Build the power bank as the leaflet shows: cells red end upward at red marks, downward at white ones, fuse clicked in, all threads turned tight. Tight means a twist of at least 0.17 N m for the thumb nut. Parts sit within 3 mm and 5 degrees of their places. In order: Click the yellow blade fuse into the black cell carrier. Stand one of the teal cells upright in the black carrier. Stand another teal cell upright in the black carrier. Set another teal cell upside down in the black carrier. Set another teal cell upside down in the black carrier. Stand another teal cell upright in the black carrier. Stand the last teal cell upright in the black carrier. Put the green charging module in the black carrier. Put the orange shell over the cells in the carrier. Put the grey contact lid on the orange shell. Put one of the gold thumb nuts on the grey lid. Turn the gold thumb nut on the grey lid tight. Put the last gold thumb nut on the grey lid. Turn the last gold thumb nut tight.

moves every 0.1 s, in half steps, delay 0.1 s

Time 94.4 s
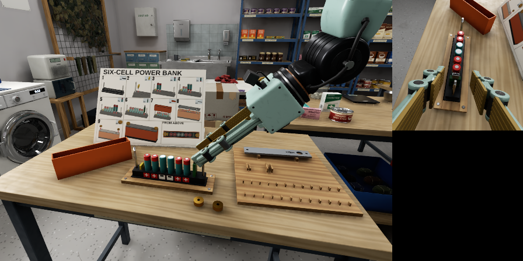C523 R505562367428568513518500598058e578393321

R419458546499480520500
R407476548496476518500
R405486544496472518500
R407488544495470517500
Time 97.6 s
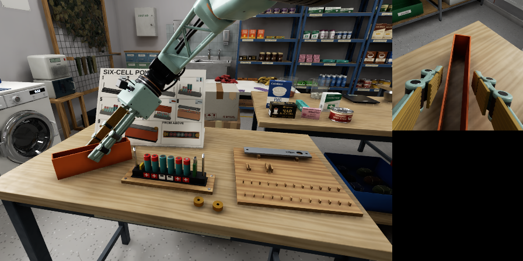C523 R424575389438567459445500583058e535472332

R500500500500500500477
R500500500
hold
hold
hold
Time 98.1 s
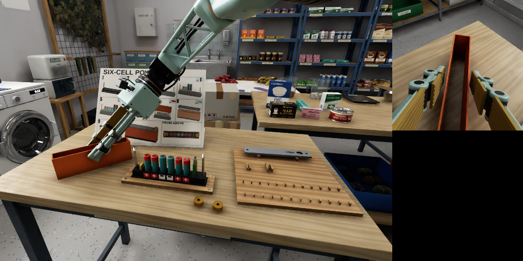C523 R424575389438567459445500584044e535472332

hold
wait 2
R504466499499504504500
R512432498496508508500
R530414494496514508500
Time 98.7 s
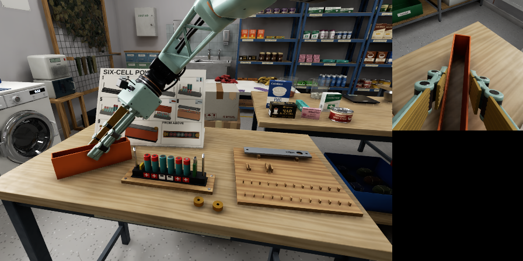C523 R425571388435565460447499585038e537462332

R538420488494516506500
R547424483492516507500
R555430482493518505500
R563436480493522505500
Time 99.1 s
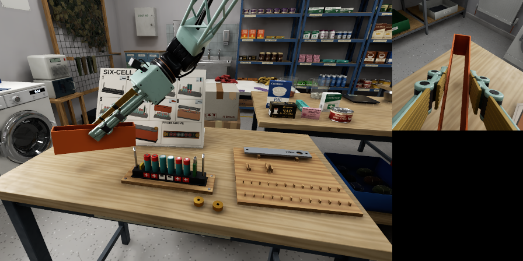C523 R434554386425558469461499592038e547432328

R570442477494524502500
R577446477494526500500
R582452473497528497500
R587458471501528496500
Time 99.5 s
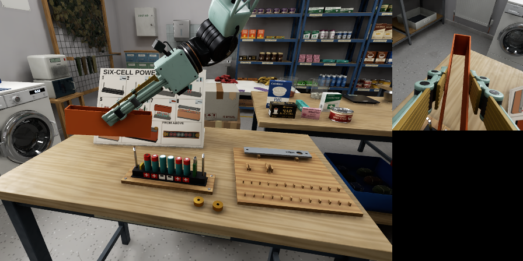C523 R450541380417554485483500598038e558405320

R593468469501528491500
R597480469500528487500
R597504468497524484500
R591530470496520482500
